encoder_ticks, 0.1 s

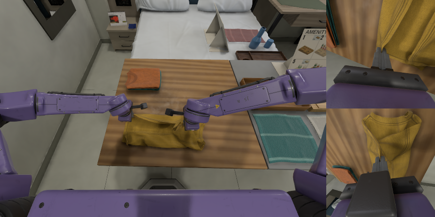R joints 115 35 50 129 54 68 -14, 411 -108 106, 28 1 -96, -96 -3 -28, 3. L joints 97 46 58 117 41 69 -29, 482 168 51, 33 0 -94, -94 2 -33, 3. Torso joints 755. Base. Head 0 57. Camera 120 0 677, 54 0 -84, 0 -100 0
3361,2443,2619,3516,2662,2824,1889,3,3152,2577,2702,3375,2518,2833,1717,3,755,0,0,2048,2047,2700

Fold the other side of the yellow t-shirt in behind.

3326,2417,2566,3574,2476,2818,2031,1,3128,2595,2676,3424,2366,2824,1824,0,755,0,0,2048,2047,2699
